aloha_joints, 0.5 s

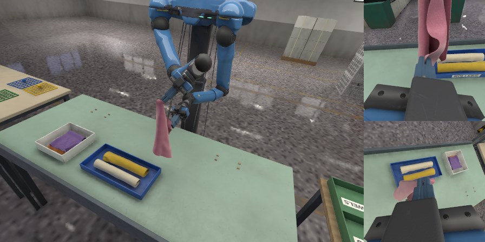R joints -49 50 75 -54 -113 22, 586 112 448, 55 -50 -67, -18 -85 49, 2. L joints -26 -19 118 -49 -36 35, 509 118 258, 97 2 -25, -4 -97 -26, 2. Torso joints 790. Base. Camera 1186 443 824, -76 -30 -58, -42 90 8
[-0.453, -0.329, 2.064, -0.858, -0.631, 0.613, 0.02, -0.853, 0.866, 1.314, -0.938, -1.974, 0.383, 0.02, 0.790, 0.000, 0.000, 0.000]

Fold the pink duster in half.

[-0.327, -0.390, 2.239, -0.439, -0.698, -0.005, 0.00, -0.825, 0.730, 1.553, -0.889, -1.946, 0.609, 0.00, 0.790, 0.000, 0.000, 0.000]
